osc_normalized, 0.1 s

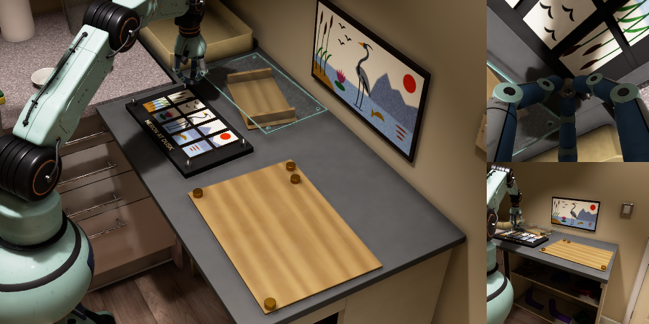R 485 428 77, -1 -1 -100, -51 86 0, 13, tips 0 -15 146, 13 7 146, -12 7 146. Base. Camera 7 -1197 1171, 28 71 -64, 93 -37 0

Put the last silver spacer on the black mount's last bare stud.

[-0.009, 0.058, -0.018, 0.002, 0.000, 0.070, 1.00, 0.000, 0.000, 0.000, 0.000, 0.000, 0.000, 0.000, 0.000, 0.000, 0.000, 0.000, 0.000]
